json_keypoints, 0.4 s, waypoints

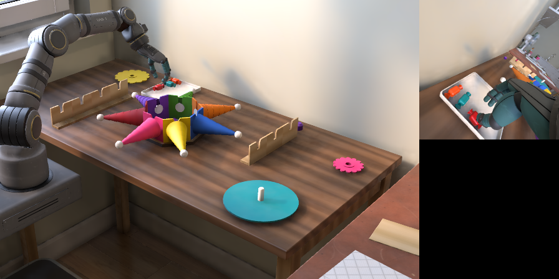R 617 26 52, 17 2 -98, 12 -99 0, 25, tips 13 21 104, 18 58 105, 3 58 105. Base. Camera -764 -1356 844, 68 57 -46, 65 -76 1
{"arm": {"points": [595.9, 23.2, 170.5, 613.9, 48.1, 52.3, 619.2, 3.5, 52.2], "thumb": [12.8, 20.6, 104.1], "index": [17.7, 58.1, 105.5], "middle": [3.3, 58.1, 105.3]}, "base": [0.0, 0.0, 0.000]}

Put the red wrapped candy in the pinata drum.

{"arm": {"points": [596.3, 17.8, 144.0, 613.7, 43.0, 25.9, 620.0, -1.0, 25.8], "thumb": [13.0, 21.1, 104.1], "index": [17.7, 58.8, 105.4], "middle": [2.9, 58.7, 105.1]}, "base": [0.0, 0.2, 0.000]}
